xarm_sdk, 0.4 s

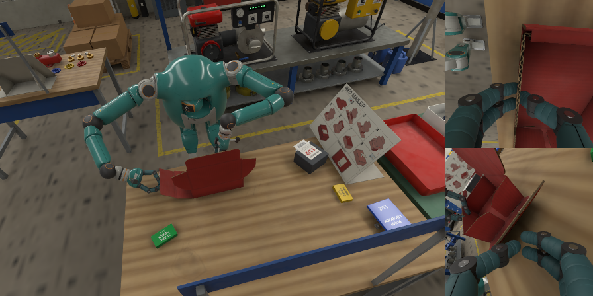R 515 -254 859, 18 85 -50, 64 -48 -60, 0, tips 0 -6 138, 12 10 142, -12 11 142. L 434 56 861, 2 -25 -97, 100 3 2, 0, tips 0 6 142, 12 -8 145, -12 -8 144. Base. Camera 1245 -23 1812, -67 8 -73, 20 98 -8
right.set_servo_cartesian([515.4, -254.4, 859.2, -129.8, -39.2, 15.7])
right.set_gripper_position(0)
right.move_thumb(0.0, -6.4, 138.4)
right.move_index(11.5, 10.4, 142.3)
right.move_middle(-11.5, 11.0, 142.3)
left.set_servo_cartesian([434.2, 56.1, 861.5, 179.0, 14.7, 91.3])
left.set_gripper_position(0)
left.move_thumb(0.0, 6.0, 142.0)
left.move_index(11.5, -7.7, 144.9)
left.move_middle(-11.5, -8.3, 144.5)
base.move(0.0, 0.0, 0.0)

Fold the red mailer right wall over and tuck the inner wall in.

right.set_servo_cartesian([511.0, -222.3, 883.0, -119.6, -14.4, -3.4])
right.set_gripper_position(233)
right.move_thumb(0.0, -31.9, 147.9)
right.move_index(11.5, 21.4, 146.3)
right.move_middle(-11.5, 21.0, 146.3)
left.set_servo_cartesian([435.1, 57.3, 851.6, 179.2, 14.4, 91.4])
left.move_thumb(0.0, -9.7, 133.2)
left.move_index(11.5, 7.1, 138.6)
left.move_middle(-11.5, 5.2, 138.7)
